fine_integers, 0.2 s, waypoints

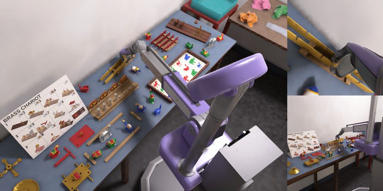R 865 -23 42, 0 0 -100, 91 42 0, 17, tips 15 31 122, 24 64 123, 6 64 123, -9 31 78, -18 32 70. Base. Camera -230 609 1405, 46 -35 -82, -54 -84 5
86471,-2279,4172,-16942,-26412,-7,1718,1468,3144,12234,2363,6371,12254,645,6354,12312,-896,3134,7839,-1821,3225,7035,0,0,0

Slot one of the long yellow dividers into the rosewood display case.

86369,-2148,3850,-16942,-26412,-6,703,1469,3778,12235,2363,6068,12261,645,5723,12313,-903,3121,7778,-1769,3228,7029,5,11,0
